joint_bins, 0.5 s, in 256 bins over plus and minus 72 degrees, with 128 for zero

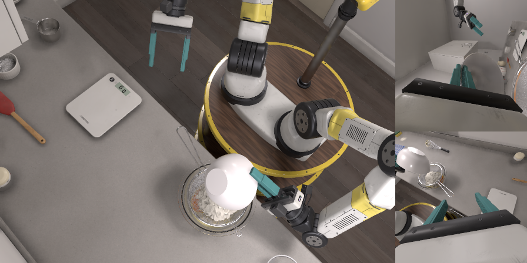R joints -30 -41 -37 126 -4 59 133, 368 -250 303, 50 41 -77, 64 -77 0, 80. L joints 60 29 24 135 69 103 -82, 418 147 273, 23 -88 42, 30 -35 -89, 7. Camera 874 247 1308, -37 -25 -89, -71 69 10

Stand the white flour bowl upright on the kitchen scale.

128 128 128 128 128 128 128 186 119 103 130 131 153 107 169 0
